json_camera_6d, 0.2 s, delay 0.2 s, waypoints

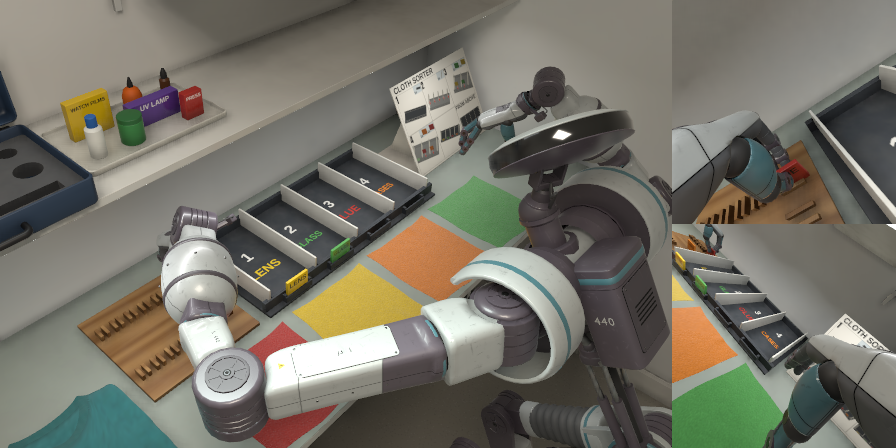R 436 -202 1783, -2 77 63, -93 -24 27, 119, tips 21 -14 152, 30 130 154, 6 130 155. L -380 118 1544, -2 77 64, 75 43 -50, 2, tips 22 -47 153, 30 -70 154, 6 -70 154. Base. Camera 1131, 2 -78 -63
{"right": {"position": [0.436, -0.202, 1.783], "rotation": [-0.357, 0.586, -0.727, -0.934, -0.239, 0.266], "gripper": 0.119, "thumb": [0.021, -0.014, 0.152], "index": [0.030, 0.130, 0.154], "middle": [0.006, 0.130, 0.155]}, "left": {"position": [-0.380, 0.118, 1.544], "rotation": [0.663, -0.464, 0.588, 0.748, 0.435, -0.501], "gripper": 0.002, "thumb": [0.022, -0.047, 0.153], "index": [0.030, -0.070, 0.154], "middle": [0.006, -0.070, 0.154]}, "base": [0.000, 0.000, 0.000]}

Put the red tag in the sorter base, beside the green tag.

{"right": {"position": [0.436, -0.201, 1.783], "rotation": [-0.366, 0.583, -0.725, -0.931, -0.244, 0.273], "gripper": 0.119, "thumb": [0.021, -0.014, 0.152], "index": [0.030, 0.130, 0.154], "middle": [0.006, 0.130, 0.155]}, "left": {"position": [-0.380, 0.113, 1.540], "rotation": [0.663, -0.464, 0.588, 0.749, 0.435, -0.501], "gripper": 0.000, "thumb": [0.024, -0.071, 0.143], "index": [0.029, -0.054, 0.148], "middle": [0.006, -0.062, 0.150]}, "base": [0.000, 0.000, 0.000]}
